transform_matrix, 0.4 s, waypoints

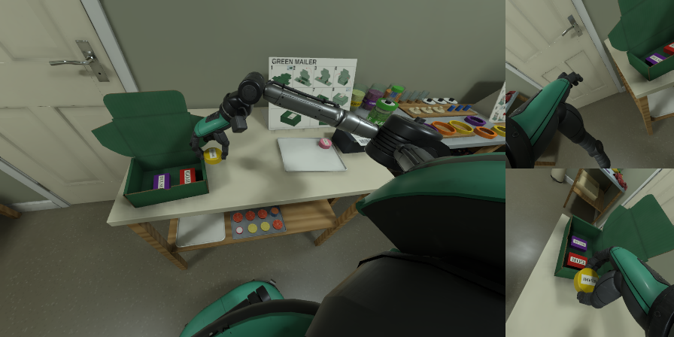R 486 -135 132, 0 1 -100, 53 85 1, 45, tips 16 14 124, 24 73 125, 6 75 125, -10 42 56, -22 42 51. L 433 328 172, 13 -16 -98, -97 19 -16, 96, tips 16 36 106, 21 -130 107, 4 -130 108, -13 -131 105, -31 -125 83. Base. Head -30 42. Camera 130 -42 483, 55 -37 -75, -50 -87 7
right matrix: -0.846 0.533 -0.001 0.486 0.533 0.846 0.007 -0.135 0.004 0.005 -1.000 0.132; gripper: 0.045; thumb: 0.016 0.014 0.124; index: 0.024 0.073 0.125; middle: 0.006 0.075 0.125; ring: -0.010 0.042 0.056; little: -0.022 0.042 0.051
left matrix: -0.212 -0.968 0.135 0.433 -0.968 0.190 -0.162 0.328 0.131 -0.165 -0.978 0.172; gripper: 0.096; thumb: 0.016 0.036 0.106; index: 0.021 -0.130 0.107; middle: 0.004 -0.130 0.108; ring: -0.013 -0.131 0.105; little: -0.031 -0.125 0.083
base: 0.000 0.000 0.000
head: -0.524 0.734

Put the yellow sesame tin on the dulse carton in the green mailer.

right matrix: -0.875 0.484 0.006 0.527 0.484 0.875 0.009 0.007 -0.001 0.011 -1.000 0.116; gripper: 0.031; thumb: 0.017 0.033 0.121; index: 0.023 0.064 0.124; middle: 0.006 0.065 0.122
left matrix: -0.213 -0.968 0.135 0.433 -0.968 0.190 -0.163 0.328 0.132 -0.165 -0.977 0.172; thumb: 0.015 0.037 0.106; ring: -0.013 -0.131 0.104; little: -0.030 -0.125 0.083
